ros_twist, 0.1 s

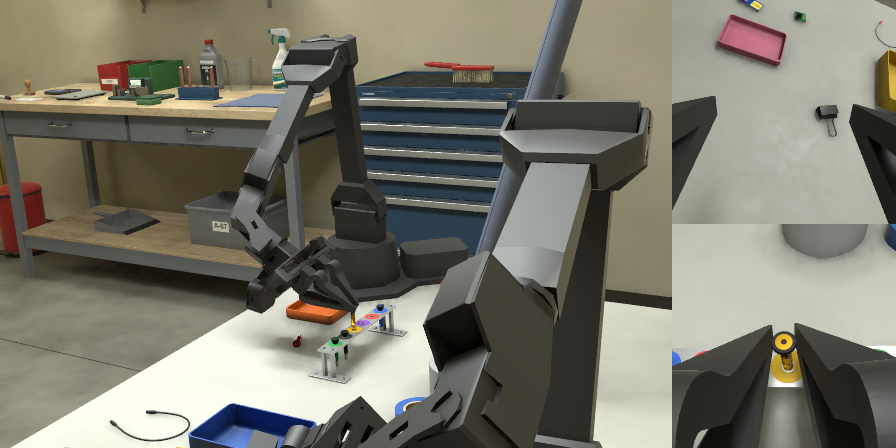R 132 -155 82, -67 45 -59, 58 81 -3, 11. L 308 546 199, 64 -52 -57, -47 -85 24, 66. Camera 289 1048 551, -12 -95 -27, -99 14 -6

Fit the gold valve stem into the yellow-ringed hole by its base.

right_twist: {linear: {x: 0.000, y: -0.001, z: -0.004}, angular: {x: -0.02, y: -0.02, z: 0.00}}
right_gripper: {position: 0.000}
left_twist: {linear: {x: 0.000, y: 0.000, z: 0.000}, angular: {x: 0.00, y: 0.00, z: 0.00}}
left_gripper: {position: 0.066}
